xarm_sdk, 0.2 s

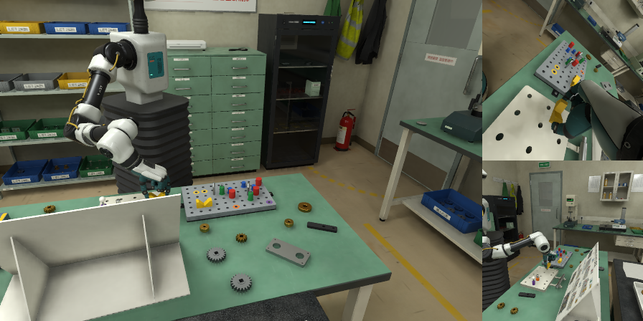R 480 -387 69, 0 0 -100, 64 77 0, 30, tips 15 16 124, 16 77 126, 7 44 64, -10 41 57, -22 41 51. Base. Camera 1183 -925 624, -51 74 -45, 82 58 3
arm.set_servo_cartesian([479.9, -386.9, 69.2, -180.0, 0.0, 140.6])
arm.set_gripper_position(263)
arm.move_thumb(14.8, 15.7, 124.5)
arm.move_index(15.7, 76.7, 125.5)
arm.move_middle(6.5, 44.1, 63.5)
arm.move_ring(-10.1, 41.4, 56.8)
arm.move_little(-21.5, 40.7, 51.5)
base.move(0.0, 0.0, 0.0)

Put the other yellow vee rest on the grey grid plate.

arm.set_servo_cartesian([497.5, -337.2, 69.4, -180.0, 0.1, 140.6])
arm.set_gripper_position(131)
arm.move_thumb(16.8, 38.5, 120.4)
arm.move_index(17.8, 54.6, 121.1)
arm.move_middle(6.5, 45.1, 62.5)
arm.move_ring(-10.5, 41.7, 56.6)
arm.move_little(-21.5, 41.7, 50.5)
base.move(-0.1, -0.1, 0.0)
